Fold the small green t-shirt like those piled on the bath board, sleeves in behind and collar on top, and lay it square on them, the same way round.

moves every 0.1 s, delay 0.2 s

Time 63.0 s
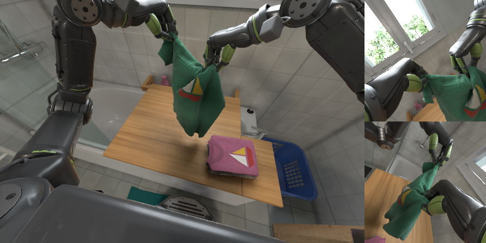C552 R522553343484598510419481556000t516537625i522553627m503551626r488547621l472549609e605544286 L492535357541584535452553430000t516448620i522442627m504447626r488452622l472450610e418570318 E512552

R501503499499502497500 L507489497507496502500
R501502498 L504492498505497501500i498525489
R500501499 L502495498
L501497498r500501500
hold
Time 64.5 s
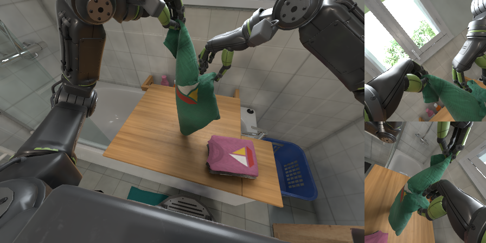C552 R522556343489599509421486559058t515510625i521584626m504583625r486585623l471584610e604543286 L496528356535579551456561435000t516448620i523442627m503447625r488453622l472450610e422565321 E512552

Rt500502500r500501500
Ri500499500l500501500
hold
hold
hold
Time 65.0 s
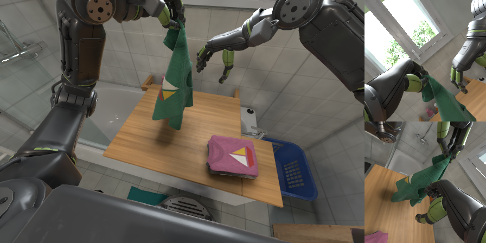C552 R522555343489599509421486559065t515507624i521587625m504586625r487587622l473590609e604543286 L496528356535579551456561435000t516448620i523442627m503447625r488453622l472450610e422565321 E512552

hold
hold
hold
hold
hold
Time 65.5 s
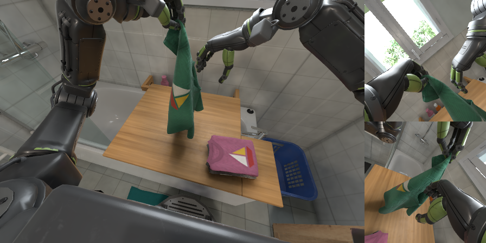C552 R522555343489599509421486559065t515507624i521587625m504586625r487587622l473589609e604543286 L496528356535579551456561435000t516448620i523442627m503447625r488453622l472450610e422565321 E512552

hold
hold
hold
hold
hold
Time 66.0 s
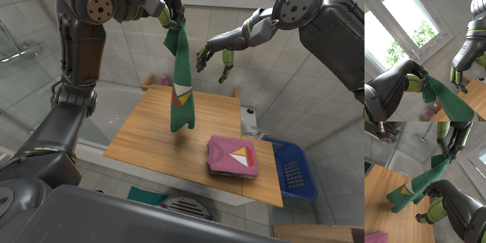C552 R522555343489599509421486559065t515507624i521587625m504586625r487587622l473589609e604543286 L496528356535579551456561435000t516448620i523442627m503447625r488453622l472450610e422565321 E512552

hold
hold
hold
hold
hold
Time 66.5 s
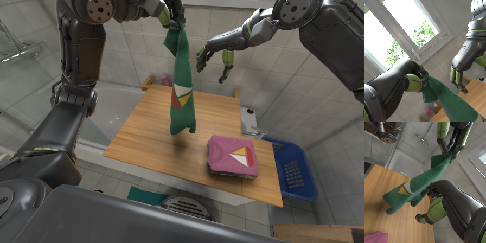C552 R522555343489599509421486559065t515507624i521587625m504586625r487587622l473589609e604543286 L496528356535579551456561435000t516448620i523442627m503447625r488453622l472450610e422565321 E512552

hold
hold
hold
hold
hold
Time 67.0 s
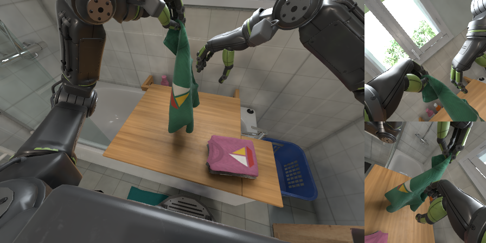C552 R522555343489599509421486559065t515507624i521587625m504586625r487587622l473589609e604543286 L496528356535579551456561435000t516448620i523442627m503447625r488453622l472450610e422565321 E512552

hold
hold
hold
hold
hold
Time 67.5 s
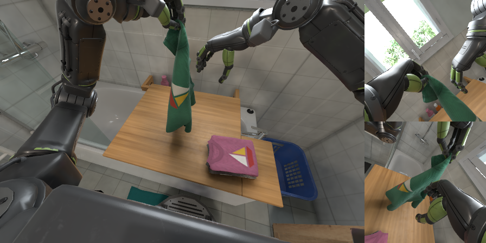C552 R522555343489599509421486559065t515507624i521587625m504586625r487587622l473589609e604543286 L496528356535579551456561435000t516448620i523442627m503447625r488453622l472450610e422565321 E512552

hold
hold
hold
hold
hold
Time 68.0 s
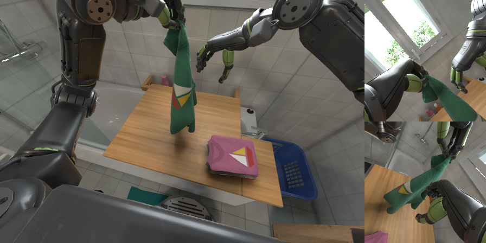C552 R522555343489599509421486559065t515507624i521587625m504586625r487587622l473589609e604543286 L496528356535579551456561435000t516448620i523442627m503447625r488453622l472450610e422565321 E512552

hold
hold
hold
hold
hold
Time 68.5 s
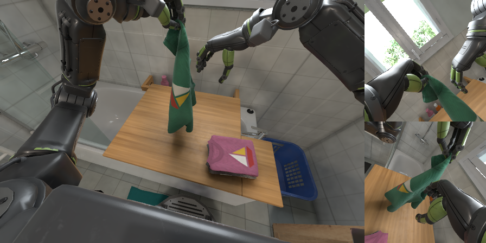C552 R522555343489599509421486559065t515507624i521587625m504586625r487587622l473589609e604543286 L496528356535579551456561435000t516448620i523442627m503447625r488453622l472450610e422565321 E512552

hold
hold
hold
hold
hold
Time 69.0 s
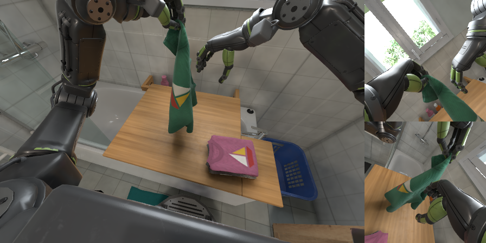C552 R522555343489599509421486559065t515507624i521587625m504586625r487587622l473589609e604543286 L496528356535579551456561435000t516448620i523442627m503447625r488453622l472450610e422565321 E512552

hold
hold
hold
hold
R503501500498501501500i500499500
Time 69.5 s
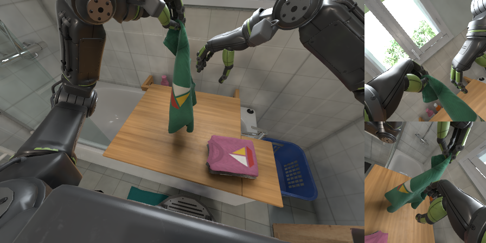C552 R522555343489599509421486559065t515507624i521587625m504586625r487587622l473589609e604543286 L496528356535579551456561435000t516448620i523442627m503447625r488453622l472450610e422565321 E512552

R507504501496502503500t500502500r500499500l500499500
R510508503494504505500t500501500m500499500l499501500
R512510505493505506500t500502500r500498500l500498500
R514513507491505507500t500506500i500497500m500498500
R516515509490506508500t500502500m500497500r500498500l500497500
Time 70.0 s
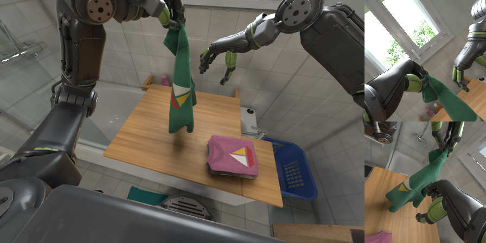C552 R525558345484599502424486563063t515508624i521586625m504586625r487586622l472589609e606545286 L496528356535579551456561435000t516448620i523442627m503447625r488453622l472450610e422565321 E512552

R515516510489506509500t500507500i500496500m500498500
R513516510489506509500t500500501i500498500m500498500r500498500l500498500
R511516510489506508500t500499500i500499500
R510517511489507508500t500499500m500500501r500498500l500498500
R509517512489507509500i500499500m500498500
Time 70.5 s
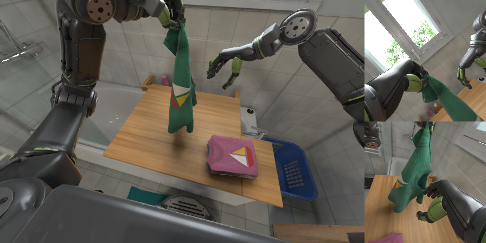C552 R532566350468594486433488574055t515513625i521582625m504583625r487584622l472585609e608553284 L496528356535579551456561435000t516448620i523442627m503447625r488453622l472450610e422565321 E512552

R508517513490506509500m500499500r500498500l500499500
R507518514491505510500t500506500i500496500m500498500l500499500
R506518514491505511500t500501500i500499500m499500500r500498500l500499500
R505518514492506511500t500506500i500497500m500498500
R503518515492506511500t500500499i500499500m500499500l500499500
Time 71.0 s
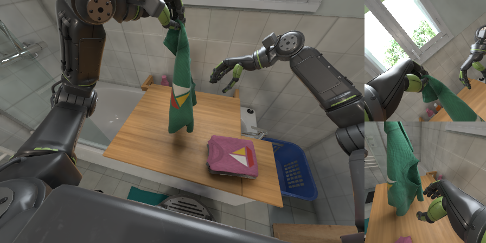C552 R536577358448581472444493583050t515515624i521579625m504582625r487581622l472583609e605562285 L496528356535579551456561435000t516448620i523442627m503447625r488453622l472450610e422565321 E512552

R501519516492505511500t500499500m500498500r500499500
R499519517492505512500t500499500m500499500r500499500l500498500
R498519517492506511500t500499500m500498500l500499500
R498519517492506511500m500499500r500498500l500499500
R497518516493505510500i500499500m500498500
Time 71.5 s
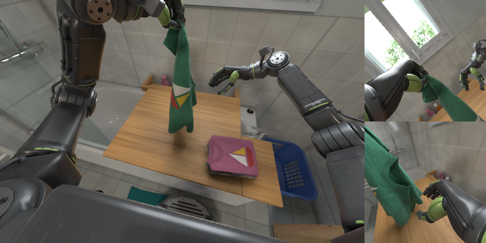C552 R535586367430563466454496589049t515515624i521579625m504580625r488580622l472581609e597571288 L496528356535579551456561435000t516448620i523442627m503447625r488453622l472450610e422565321 E512552

R496515514494504509500t500501500m500499500l500499500
R496511511495503507500t500506500i500497500m500499500
R497507507496502504500t500501500i500499500
R499503503498501502500
Ri500501500
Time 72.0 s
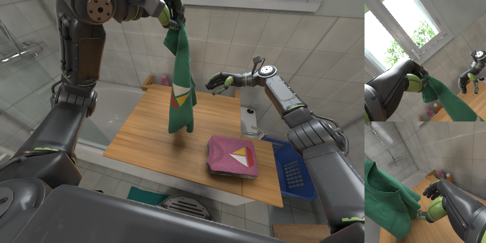C552 R533593374419548465460500592045t515518624i521577625m504578625r488578622l472580609e588574293 L496528356535579551456561434000t516448620i523442627m503447625r488453622l472450610e422565321 E512552

hold
hold
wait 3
R499499497
hold
R500499498
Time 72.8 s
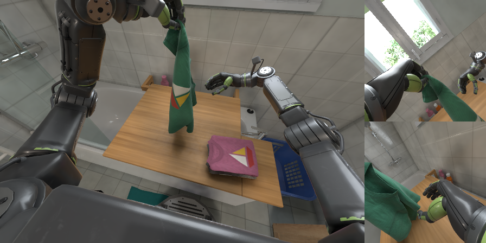C552 R533594375419547465460500592046t515516624i521577625m504578625r488578622l472580609e586573294 L496528356535579551456561435000t516448620i523442627m503447625r488453622l472450610e422565321 E512552

hold
hold
R499500498 L500498498501501500500
R499501497500499501500 L500498497501502500500
R499503495499498502500 L501498497500504500500
R499504494499497502500 L501498496500505500500
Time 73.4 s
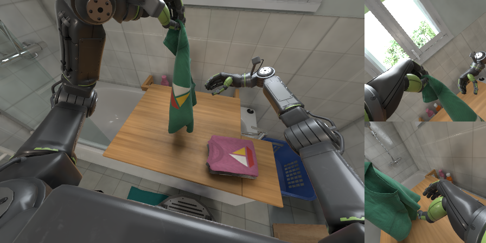C552 R533594374419547465461500592046t515516624i521577625m504578625r488578622l472580609e586574294 L496528356535579551455562435000t516448620i523442627m503447625r488453622l472450610e422565321 E512552

R499505494499496502500 L501497496500506500500
R499506494499496503500 L501496495500507500500
R499506494498496503500 L501496495500507500500
R499506494498496502500 L501496495500507499500
R498505495498496502500 L501497495500507499500
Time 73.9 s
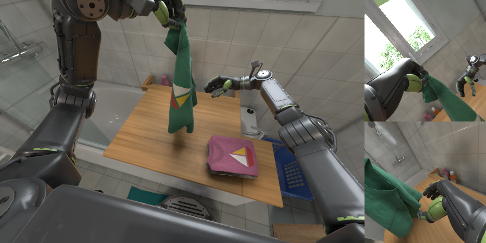C552 R532598372419542459455500589046t515516624i521577625m504578625r488578622l472580609e581573296 L497527354540579547448561440000t516448620i523442627m503447625r488453622l472451610e421566320 E512552

R498504494499497502500e471483512 L501497495500507500500
R498501493e483491508 L501497495500507500500
R500501494499499500500e494497501 L501496495500507500500
L502497496500505500500
hold
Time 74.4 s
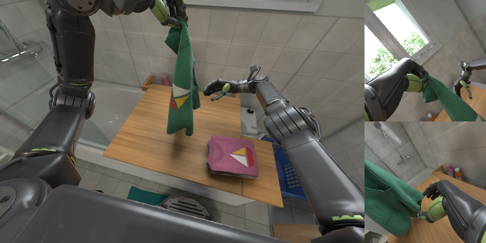C552 R532600370420538454450501587046t515516624i521577625m504578625r488578622l472580609e571568300 L498526352546579541442562447000t516448620i523442627m503447625r488453622l472451610e420566320 E512552

hold
hold
hold
hold
hold
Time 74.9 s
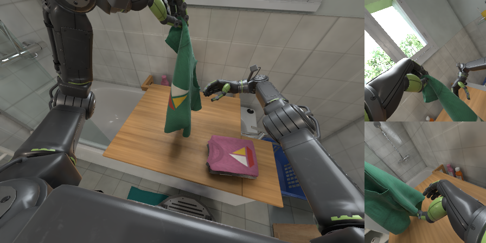C552 R532600370420538453450502586046t515516624i521577625m504578625r488578622l472580609e570567300 L498526352547579539440562449000t516448620i523442627m503447625r488453622l472451610e420567320 E512552

hold
hold
hold
hold
hold
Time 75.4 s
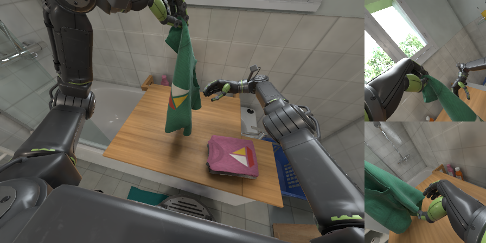C552 R532600370420538453450502586046t515516624i521577625m504578625r488578622l472580609e570567300 L498526351547579539440562449000t516448620i523442627m503447625r488453622l472451610e420567320 E512552

hold
hold
hold
hold
hold
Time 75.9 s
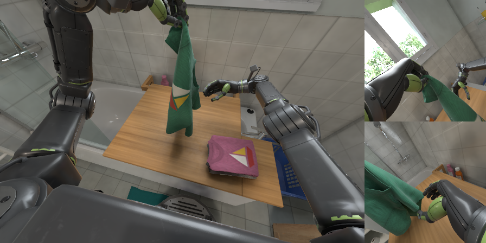C552 R532600370420538453450502586046t515516624i521577625m504578625r488578622l472580609e570567300 L498526351547579539440562449000t516448620i523442627m503447625r488453622l472451610e420567320 E512552

hold
hold
hold
hold
hold
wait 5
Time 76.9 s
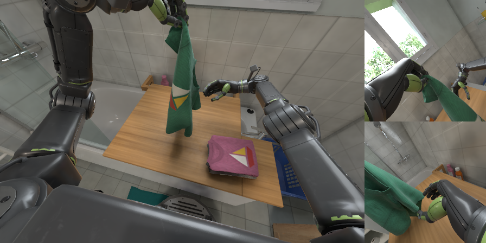C552 R532600370420538453450502586046t515516624i521577625m504578625r488578622l472580609e570567300 L498526351547579539440562449000t516448620i523442627m503447625r488453622l472451610e420567320 E512552

hold
hold
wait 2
R500499496501500501500e514511494 L501499498500501500500
R501499494e526521486 L501498498500502500500
R502501491499501501500e528521485 L501497497500504500500
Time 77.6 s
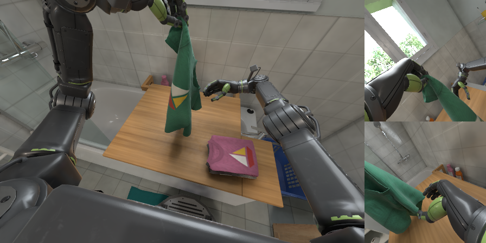C552 R532600370420538453450501586046t515516624i521577625m504578625r488578622l472580609e573569300 L498526351547579539440562449000t516448620i523442627m503447625r488453622l472451610e420567320 E512552

R502500490499502501500e524518486 L501497496501506500500
R501501488500502501500e521517486 L500497496501507500500
R501501488500502502500e518514487 L500497496500507500500
R501501489e513510489 L500496496500507500500
R501502489500501502500 L500497496500508500500
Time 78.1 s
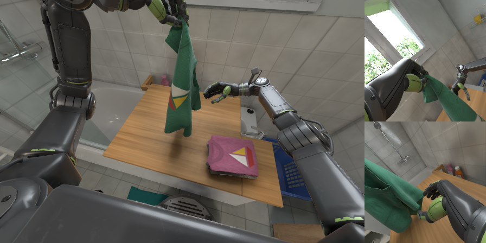C552 R532601367419537454451501587046t515516624i521577625m504578625r488578622l472580609e584578293 L498525350550579536436562455000t516448620i523442627m503447625r488453622l472451610e420567320 E512552

R501502489500502502500 L500496496500508500500
R502502488 L500496496500508500500
R502501488499501501500 L501496496500508500500
R502502489499502502500 L501497496500508500500
R502502489500502502500 L500497496500508500500
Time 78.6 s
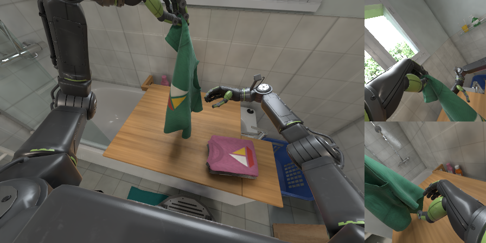C552 R533603362417534457454500589046t515516624i521577625m504578625r488578622l472580609e592584286 L498524349555579528430562464000t516448620i523442627m503447625r488453622l472451610e421567320 E512552

R502502489500501502500 L500496496500507500500
R502501489500501501500 L500496496501507500500
R501502489500502501500 L500497496501508500500
R501502488499502502500 L500497496500508500500
R501502489 L501496496500508500500
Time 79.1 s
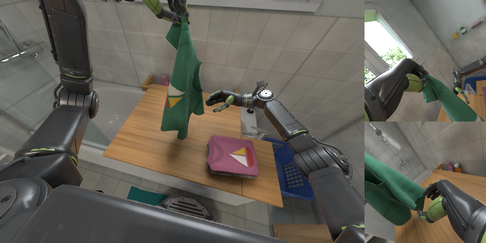C552 R534604356414532459457500590046t515516624i521577625m504578625r488578622l472580609e598589278 L498523347558579520425562476000t516448620i523442627m503447625r488453622l472451610e423567321 E512552

R502502489500501501500 L501496496500508500500
R502501490500502501500 L500497496500508500500
R502502490500502502500 L500497497500507500500
R501501491 L500497497500506500500
R501501493499501501500 L500498497500504500500
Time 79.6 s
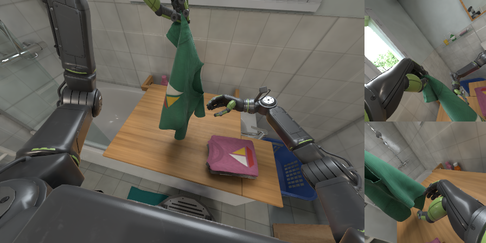C552 R535606352413529461460500591046t515516624i521577625m504578625r488578622l472580609e602592273 L499522345560579512422561486000t516448620i523442627m503447625r488453622l472451610e425566322 E512552

R500500495 L500498497500503500500
L500498498
hold
hold
hold
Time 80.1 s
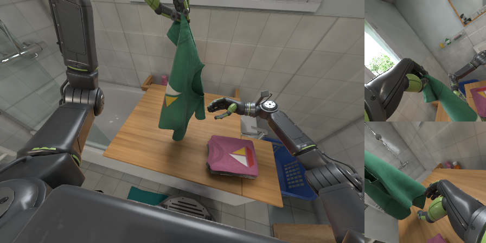C552 R535607349411527463461500592046t515516624i521577625m504578625r488578622l472580609e603594270 L499521345561579507422561492000t516448620i523442627m503448625r488453622l472451610e426565322 E512552

hold
hold
L499499499
hold
hold
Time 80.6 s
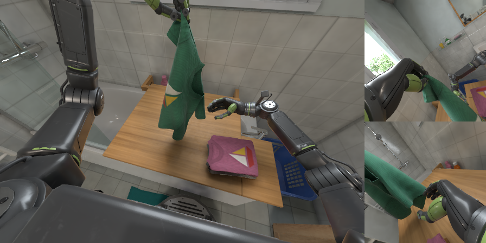C552 R535607349411527462461500592046t515516624i521577625m504578625r488578622l472580609e603594270 L499521345561579507421561492000t516448620i523442627m503448625r488453622l472451610e427565322 E512552

hold
hold
hold
hold
hold
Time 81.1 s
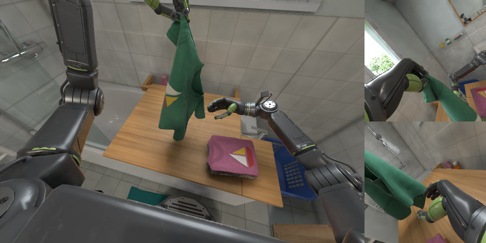C552 R535607349411527462461500592046t515516624i521577625m504578625r488578622l472580609e603594270 L499521345561579507421561492000t516448620i523442627m503447625r488453622l472451610e426566322 E512552

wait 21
R497500497
R494501495500499501500
R490503493
R487505492500498501500
R484506490500497501500
R482506488500497501500
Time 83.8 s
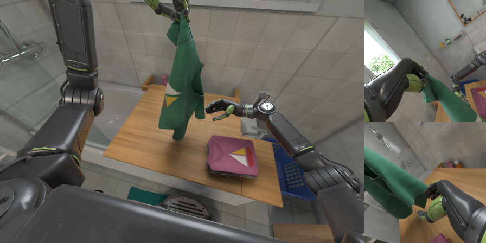C552 R532608347412526462460500592046t515516624i521577625m504578625r488578622l472580609e603595269 L499521345561579507421561492000t516448620i523442627m503447625r488453622l472451610e426566322 E512552

R481507488499498501500e496505499
R482506489499498501500e496504499
R482506488499498502500e494506500 L500499498
R481506488500497502500
R481505489500498501500
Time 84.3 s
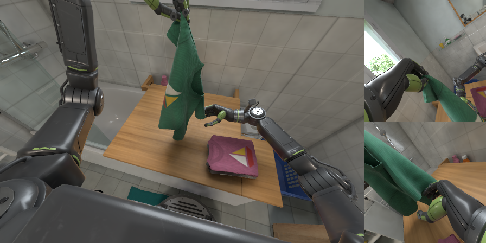C552 R523612341413524457456500590046t515516624i521577625m504578625r488578622l472580609e601598269 L499521345561579507421561492000t516448620i523442627m503448625r488453622l472451610e426566322 E512552

R481505489
R481505488500499500500
R480505488
R480504489
R481504489
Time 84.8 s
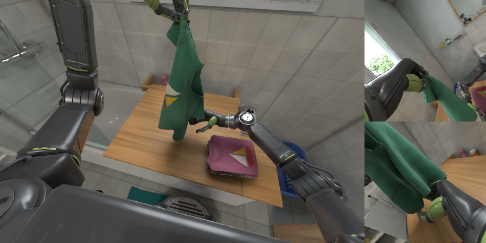C552 R513615336414523454453499588046t515516624i521577625m504578625r488578622l472580609e598602267 L499521345561579507421561492000t516448620i523442627m503448625r488453622l472451610e426566322 E512552

R483503490
R485502491
R489501493
R492501495
hold
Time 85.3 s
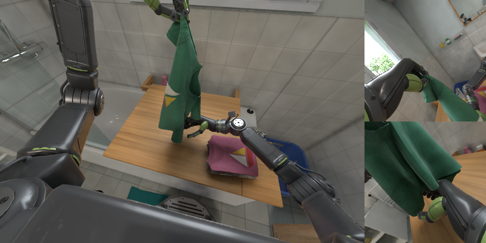C552 R503618331414523454453499588046t515516624i521577625m504578625r488578622l472580609e595605266 L499521345561579507422561492000t516448620i523442627m503448625r488453622l472451610e427566322 E512552

hold
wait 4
R501499500
hold
hold
hold
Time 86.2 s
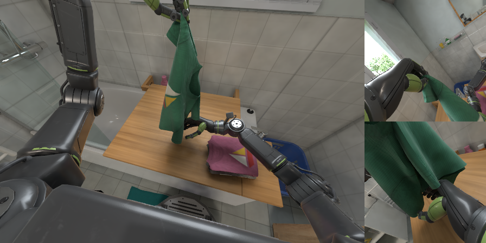C552 R502618330414523454453499588046t515516624i521577625m504578625r488578622l472580609e595606266 L499521345561579507422561492000t516448620i523442627m503448625r488453622l472451610e426566322 E512552

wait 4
Rt500505500i500495500m500495500r500495500l500495500
hold
Ri500495500m500495500r500495500l500495500
Rt500503500i500496500m500496500r500496500l500496500
Rt500500501i500499500m500499500r500496500l500496500
Rt501509499i500495499m500497499r500494500l500494500
